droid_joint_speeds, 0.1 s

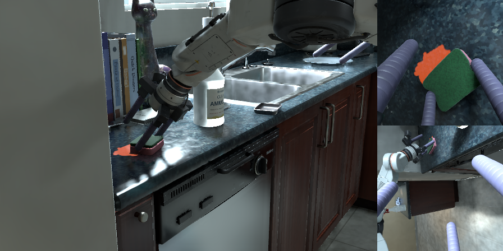R joints 135 67 57 142 70 32 54, 498 -49 230, 51 70 -50, 58 -71 -41, 116. L joints 110 49 55 89 53 55 19, 802 353 38, 61 11 -78, -23 -92 -31, 85. Torso joints 733. Camera 114 1074 349, 58 -77 -28, -80 -60 -2

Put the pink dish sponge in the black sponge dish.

[0.00, 0.00, 0.00, 0.00, 0.00, 0.00, 0.00, 0.00, 0.24, 0.11, -0.02, 0.24, 0.01, 0.21, -0.07, 0.27, 0.000]
